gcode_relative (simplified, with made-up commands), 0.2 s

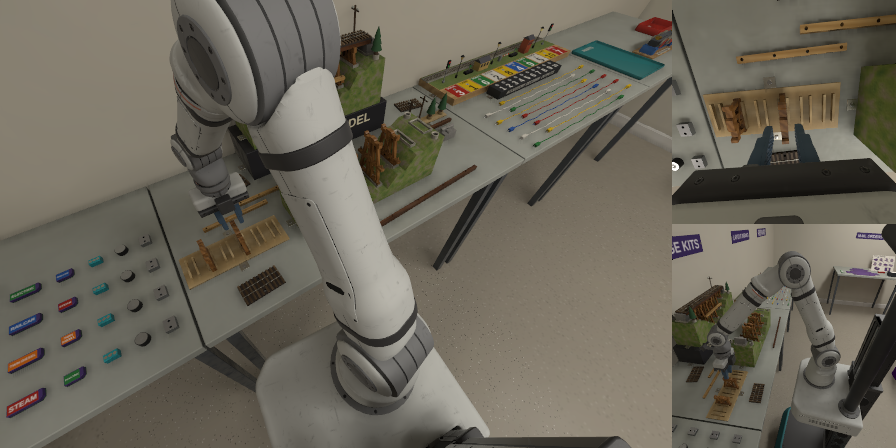R 489 150 111, -1 0 -100, 10 -99 0, 28. Base. Head -27 53. Camera -10 117 676, 53 -27 -80, -45 -89 0

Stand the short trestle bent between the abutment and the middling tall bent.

G91 G1 X-0.3 Y0.0 Z-0.9
